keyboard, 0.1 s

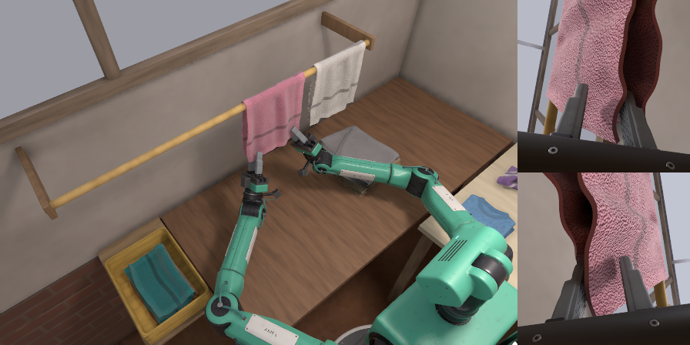R 77 908 970, -60 -80 7, 53 -46 -71, 32. L -46 916 863, 10 -80 59, -53 46 71, 32. Base. Camera 1258, -3 76 65, 100 4 0

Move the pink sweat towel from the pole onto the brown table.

R> a1 r1 s1
